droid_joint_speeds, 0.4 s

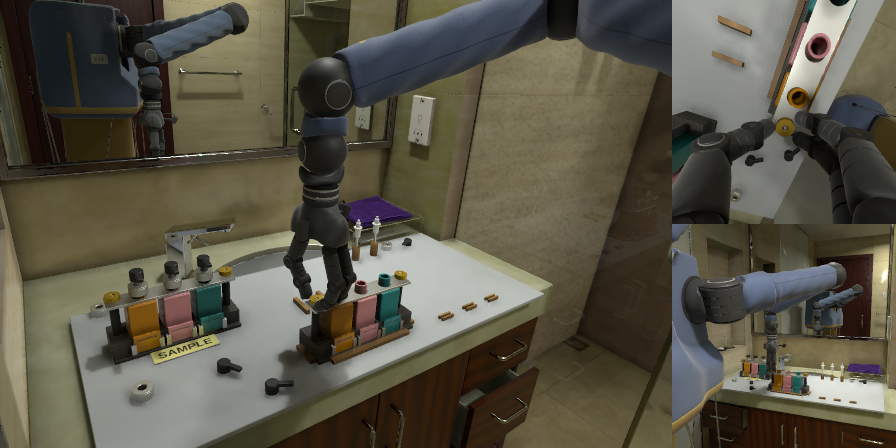R joints 107 39 -120 112 -68 5 -27, 703 -216 939, 0 -1 -100, -99 -15 0, 24, tips 0 -24 176, 15 23 178, -15 23 178. Torso joints 733. Base. Camera 192 242 1348, 67 -65 -37, -68 -73 6

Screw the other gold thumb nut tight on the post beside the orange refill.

[0.00, 0.00, 0.00, 0.00, 0.00, 0.01, 0.00, 0.89, 0.000, 0.011, 0.000, 0.000, -0.010, -0.003, 0.000, -0.005, -0.001, 0.000, 0.000, 0.000, 0.000]
